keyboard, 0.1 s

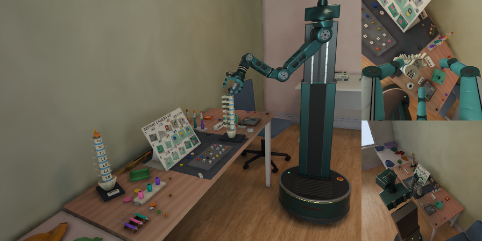R 289 480 1851, -46 83 31, 27 -21 94, 86, tips 0 -51 153, 45 26 153, -44 26 153. Base. Camera 841, -4 33 94, 99 12 0

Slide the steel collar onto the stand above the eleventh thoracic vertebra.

> r1
